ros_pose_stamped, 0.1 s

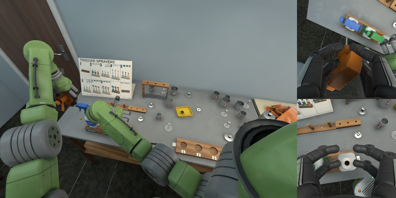R 597 -59 181, 43 -38 -82, -66 -75 0, 25, tips 18 -21 131, 18 21 131, -18 21 131, -18 -21 131. L 649 163 332, 0 0 -100, -18 -98 0, 11, tips 18 13 146, 18 -14 146, -18 -14 145, -18 14 146. Base. Head -22 48. Camera 109 -29 829, 62 -25 -74, -37 -93 0
right_pose: {position: {x: 0.5968, y: -0.0590, z: 0.1808}, orientation: {x: 0.892, y: -0.335, z: 0.283, w: 0.106}}
right_gripper: {position: 0.0255}
right_thumb: {thumb_x: 0.0184, thumb_y: -0.0209, thumb_z: 0.1307}
right_index: {index_x: 0.0184, index_y: 0.0206, index_z: 0.1305}
right_middle: {middle_x: -0.0184, middle_y: 0.0213, middle_z: 0.1306}
right_ring: {ring_x: -0.0184, ring_y: -0.0208, ring_z: 0.1307}
left_pose: {position: {x: 0.6491, y: 0.1633, z: 0.3322}, orientation: {x: -0.996, y: 0.092, z: -0.001, w: 0.002}}
left_gripper: {position: 0.0106}
left_thumb: {thumb_x: 0.0184, thumb_y: 0.0130, thumb_z: 0.1455}
left_index: {index_x: 0.0184, index_y: -0.0136, index_z: 0.1461}
left_middle: {middle_x: -0.0184, middle_y: -0.0141, middle_z: 0.1452}
left_ring: {ring_x: -0.0184, ring_y: 0.0142, ring_z: 0.1457}
base: {forward: 0.0000, left: 0.0000, turn_left: 0.000}
head: {pan: -0.382, tilt: 0.835}

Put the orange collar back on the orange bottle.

right_pose: {position: {x: 0.5966, y: -0.0590, z: 0.1828}, orientation: {x: 0.892, y: -0.335, z: 0.283, w: 0.107}}
right_gripper: {position: 0.0257}
right_thumb: {thumb_x: 0.0184, thumb_y: -0.0212, thumb_z: 0.1310}
right_index: {index_x: 0.0184, index_y: 0.0209, index_z: 0.1307}
right_middle: {middle_x: -0.0184, middle_y: 0.0217, middle_z: 0.1309}
right_ring: {ring_x: -0.0184, ring_y: -0.0211, ring_z: 0.1310}
left_pose: {position: {x: 0.6490, y: 0.1633, z: 0.3322}, orientation: {x: -0.996, y: 0.092, z: -0.001, w: 0.002}}
left_gripper: {position: 0.0000}
left_thumb: {thumb_x: 0.0175, thumb_y: 0.0063, thumb_z: 0.1429}
left_index: {index_x: 0.0224, index_y: 0.0014, index_z: 0.1401}
left_middle: {middle_x: -0.0144, middle_y: -0.0051, middle_z: 0.1412}
left_ring: {ring_x: -0.0144, ring_y: 0.0012, ring_z: 0.1407}
base: {forward: 0.0001, left: 0.0000, turn_left: 0.000}
